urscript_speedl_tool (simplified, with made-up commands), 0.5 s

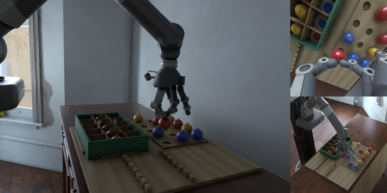R 85 200 760, 0 100 0, 65 0 76, 3, tips 0 -15 158, 30 111 167, 0 11 160, -30 111 167. Base. Camera 1277, 1 17 99, 100 -5 0

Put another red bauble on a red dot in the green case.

speedl(in_tool([0.093, -0.165, -0.018, 0.01, 0.00, -0.61]), a=5)
rq_move(255)
set_thumb([0.000, 0.000, 0.000])
set_index([0.000, 0.000, 0.000])
set_middle([0.000, 0.000, 0.000])
set_ring([0.000, 0.000, 0.000])
set_base([0.000, 0.000, 0.000])
